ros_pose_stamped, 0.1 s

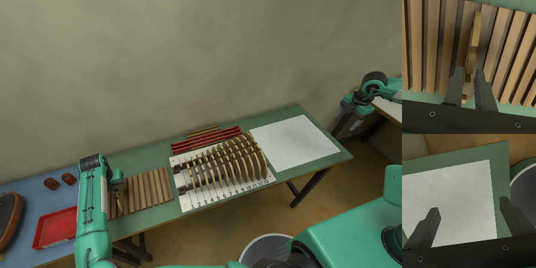R 493 -410 981, 0 0 -100, -100 1 0, 82. L 566 671 885, 1 0 -100, -1 -100 0, 16. Base. Camera 106 392 1646, 63 -17 -76, -31 -95 -5
right_pose: {position: {x: 0.4928, y: -0.4103, z: 0.9809}, orientation: {x: 0.704, y: -0.711, z: -0.001, w: 0.002}}
right_gripper: {position: 0.0820}
left_pose: {position: {x: 0.5661, y: 0.6709, z: 0.8850}, orientation: {x: 1.000, y: -0.007, z: 0.003, w: 0.001}}
left_gripper: {position: 0.0156}
base: {forward: 0.0000, left: 0.0000, turn_left: 0.000}

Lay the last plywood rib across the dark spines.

left_pose: {position: {x: 0.5663, y: 0.6708, z: 0.8742}, orientation: {x: 1.000, y: -0.007, z: 0.003, w: 0.001}}
base: {forward: 0.0001, left: 0.0001, turn_left: 0.000}
